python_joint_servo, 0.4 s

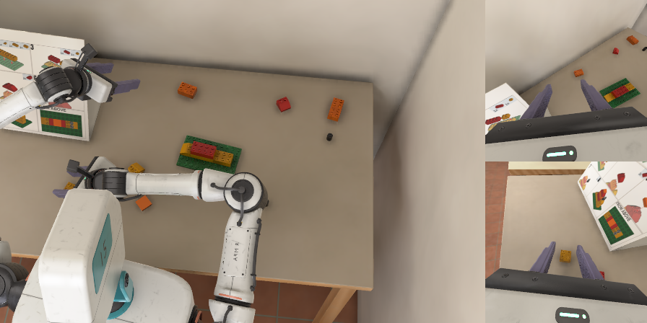R joints 104 -2 -99 99 -101 38 34, 364 264 62, 15 70 -70, 98 -21 -1, 54. L joints 109 46 -82 96 -98 72 33, 617 175 223, 65 -24 -72, -34 -94 1, 74. Torso joints 203. Base. Camera -165 -304 1520, 43 9 -90, 24 -97 2
right.servo_j([1.812, -0.035, -1.727, 1.724, -1.771, 0.656, 0.600])
right.gripper.move(0.054)
left.servo_j([1.899, 0.810, -1.436, 1.678, -1.704, 1.252, 0.583])
left.gripper.move(0.074)
torso.move(0.203)
base.move(0.000, 0.000, 0.000)

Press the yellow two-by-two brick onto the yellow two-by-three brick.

right.servo_j([1.772, -0.038, -1.759, 1.721, -1.829, 0.634, 0.618])
